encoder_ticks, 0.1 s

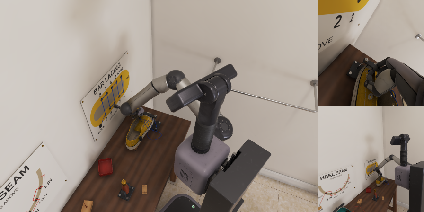R joints 118 6 38 89 99 74 -25, 535 -89 97, 15 4 -99, 11 -99 -2, 0, tips 15 33 90, 16 43 92, 6 37 53, -8 35 47. Torso joints 746. Base. Camera -161 426 1098, 48 -49 -73, -71 -71 0
3392,2120,2475,3057,3179,2896,1762,0,15,33,90,16,43,92,6,37,53,-8,35,47,746,0,0,2048

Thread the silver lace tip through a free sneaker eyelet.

3398,2119,2471,3068,3164,2883,1783,0,18,55,73,21,22,72,6,37,53,-8,35,47,746,0,0,2048
